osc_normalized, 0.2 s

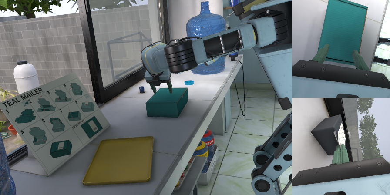R 730 -524 82, 95 -22 -21, 21 -3 98, 0. L 530 113 123, 2 -49 -87, -100 -5 0, 70. Base. Camera 62 1327 524, 40 -86 -31, -92 -38 -11

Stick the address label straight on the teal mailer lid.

[0.005, 0.002, 0.064, 0.000, 0.000, 0.000, 1.00, 0.000, 0.000, 0.000, 0.000, 0.000, 0.000, -0.28, 0.000, 0.000, 0.000]
